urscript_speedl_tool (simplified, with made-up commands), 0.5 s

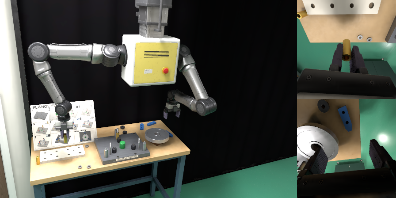R 229 783 1676, 0 100 0, 92 0 40, 94. L -441 756 1263, 0 100 0, 98 0 21, 19. Base. Camera 945, 2 37 93, 100 -7 0

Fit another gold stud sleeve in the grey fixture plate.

right: speedl(in_tool([0.000, 0.000, 0.000, 0.00, 0.00, 0.00]), a=5)
right: rq_move(0)
left: speedl(in_tool([0.025, 0.244, -0.008, -0.01, 0.01, 0.78]), a=5)
left: rq_move(254)
set_base([0.000, 0.000, 0.000])
